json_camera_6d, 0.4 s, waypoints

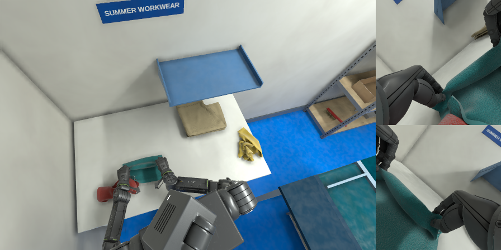R -184 227 1195, -31 1 95, -33 -94 -10, 4, tips 12 27 104, 19 44 106, 1 43 108, -10 39 103, -24 40 91. L -353 265 1164, -8 -5 100, 15 99 6, 2, tips 11 -29 104, 14 -44 106, 3 -44 106, -11 -39 102, -24 -40 92. Base. Camera 1214, 6 -47 -88
{"right": {"position": [-0.184, 0.227, 1.195], "rotation": [-0.892, 0.340, -0.298, -0.325, -0.940, -0.100], "gripper": 0.004, "thumb": [0.012, 0.027, 0.104], "index": [0.019, 0.044, 0.106], "middle": [0.001, 0.043, 0.108], "ring": [-0.010, 0.039, 0.103], "little": [-0.024, 0.040, 0.091]}, "left": {"position": [-0.353, 0.265, 1.164], "rotation": [0.986, -0.151, 0.073, 0.146, 0.987, 0.062], "gripper": 0.002, "thumb": [0.011, -0.029, 0.104], "index": [0.014, -0.044, 0.106], "middle": [0.003, -0.044, 0.106], "ring": [-0.011, -0.039, 0.102], "little": [-0.024, -0.040, 0.092]}, "base": [0.000, 0.000, 0.000]}

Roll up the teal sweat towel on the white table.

{"right": {"position": [-0.184, 0.233, 1.198], "rotation": [-0.892, 0.341, -0.298, -0.317, -0.940, -0.127], "gripper": 0.000, "thumb": [0.014, 0.048, 0.097], "index": [0.017, 0.032, 0.101], "middle": [0.004, 0.033, 0.102], "ring": [-0.010, 0.039, 0.102], "little": [-0.023, 0.041, 0.091]}, "left": {"position": [-0.352, 0.271, 1.167], "rotation": [0.986, -0.150, 0.073, 0.144, 0.986, 0.088], "gripper": 0.000, "thumb": [0.015, -0.048, 0.097], "index": [0.017, -0.032, 0.101], "middle": [0.004, -0.038, 0.103], "ring": [-0.011, -0.038, 0.102], "little": [-0.024, -0.040, 0.092]}, "base": [0.000, 0.000, 0.000]}
